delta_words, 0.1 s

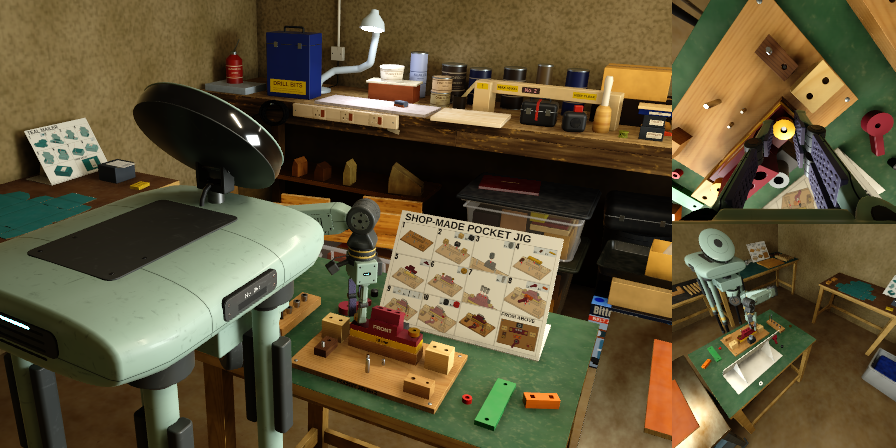R 72 749 1342, 0 100 -1, -27 0 96, 25. Base. Camera 1691, 1 36 93, 100 -2 0

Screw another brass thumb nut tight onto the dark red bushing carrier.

R right 2 away 1 ccw 7 open 15 B500500500
